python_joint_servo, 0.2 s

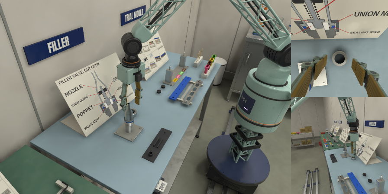R joints -1 48 89 0 43 -123, 898 19 76, 0 0 -100, -83 -56 0, 84. Torso joints 159. Base. Camera 1046 891 751, -20 -79 -58, -97 22 4
arm.servo_j([-0.020, 0.841, 1.547, 0.004, 0.754, -2.154])
arm.gripper.move(0.084)
torso.move(0.159)
base.move(0.000, 0.000, 0.000)

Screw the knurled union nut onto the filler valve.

arm.servo_j([-0.019, 0.849, 1.548, 0.004, 0.745, -2.164])
